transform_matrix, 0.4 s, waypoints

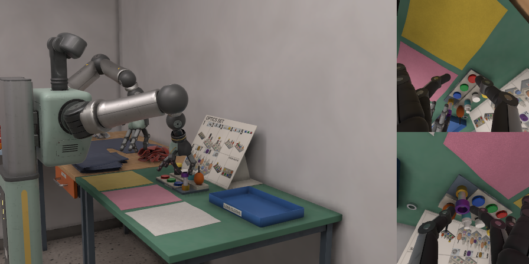R 498 -187 96, 27 21 -94, -64 77 -2, 27, tips 0 -24 150, 23 103 128, 0 21 149, -23 91 138. L 414 67 156, 5 -7 -100, 87 50 0, 48, tips 0 33 145, 23 -102 129, 0 -32 147, -23 -103 129. Base. Camera -375 -1784 566, 50 85 -17, 86 -51 0
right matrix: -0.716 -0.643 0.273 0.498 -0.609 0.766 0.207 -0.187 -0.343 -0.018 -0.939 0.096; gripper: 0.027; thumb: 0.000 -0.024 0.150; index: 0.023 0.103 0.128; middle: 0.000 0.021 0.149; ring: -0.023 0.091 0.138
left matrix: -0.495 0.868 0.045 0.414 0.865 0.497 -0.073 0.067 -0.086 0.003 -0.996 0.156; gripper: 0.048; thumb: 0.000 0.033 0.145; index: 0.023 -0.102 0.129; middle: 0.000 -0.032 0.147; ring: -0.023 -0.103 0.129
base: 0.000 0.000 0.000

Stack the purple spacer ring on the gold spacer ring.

right matrix: -0.716 -0.643 0.273 0.500 -0.609 0.766 0.208 -0.187 -0.343 -0.018 -0.939 0.095; gripper: 0.012; thumb: 0.000 -0.021 0.149; middle: 0.000 0.017 0.148; ring: -0.023 0.091 0.139
left matrix: -0.495 0.868 0.045 0.414 0.865 0.497 -0.074 0.067 -0.086 0.003 -0.996 0.156; gripper: 0.047; index: 0.023 -0.103 0.129
